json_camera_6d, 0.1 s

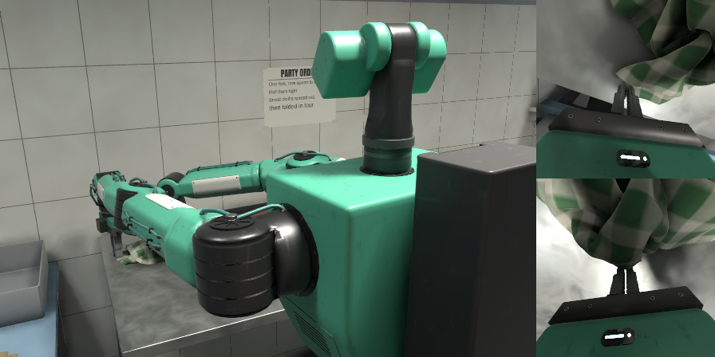R -249 224 1274, 3 96 27, 48 -25 84, 4. L -439 217 1320, 3 96 27, 61 20 -76, 6. Base. Camera 567, -3 -96 -27
{"right": {"position": [-0.249, 0.224, 1.274], "rotation": [-0.879, -0.102, 0.467, 0.477, -0.251, 0.843], "gripper": 0.004}, "left": {"position": [-0.439, 0.217, 1.320], "rotation": [0.788, -0.186, 0.586, 0.614, 0.196, -0.764], "gripper": 0.006}, "base": [0.000, 0.000, 0.000]}

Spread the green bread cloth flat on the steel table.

{"right": {"position": [-0.251, 0.226, 1.274], "rotation": [-0.879, -0.100, 0.466, 0.476, -0.250, 0.843], "gripper": 0.001}, "left": {"position": [-0.439, 0.219, 1.321], "rotation": [0.788, -0.189, 0.585, 0.615, 0.199, -0.763], "gripper": 0.006}, "base": [0.000, 0.000, 0.000]}
